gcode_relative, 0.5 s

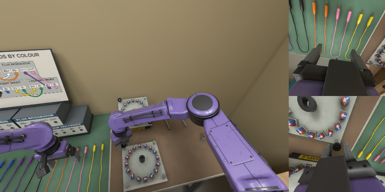R 472 31 56, 0 0 -100, -44 90 0, 39. L 410 280 122, 0 0 -100, 0 -100 0, 94. Base. Camera 135 -17 654, 77 -16 -62, -20 -98 0

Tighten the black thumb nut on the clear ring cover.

T1 G91 G1 X0.0 Y-0.2 Z-0.8 A-0.1 B-0.1 C-44.7 S0.0
